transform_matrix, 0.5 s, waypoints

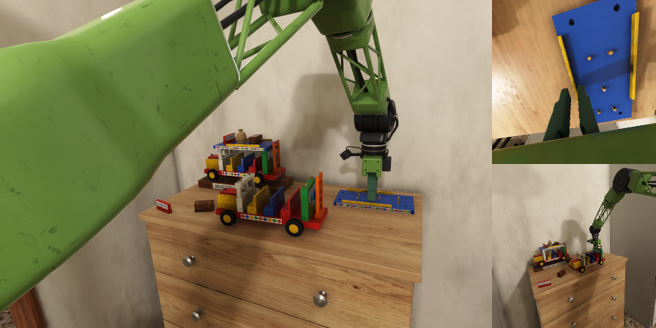R 1022 -136 30, 0 0 -100, 100 5 0, 14. Base. Camera 148 -239 391, 83 49 -27, 49 -87 -8
matrix: -0.050 0.999 -0.003 1.022 0.999 0.050 0.000 -0.136 0.000 -0.003 -1.000 0.030; gripper: 0.014
base: 0.000 0.000 0.000

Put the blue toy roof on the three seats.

matrix: -0.050 0.999 0.000 1.023 0.999 0.050 -0.003 -0.136 -0.003 0.000 -1.000 0.011
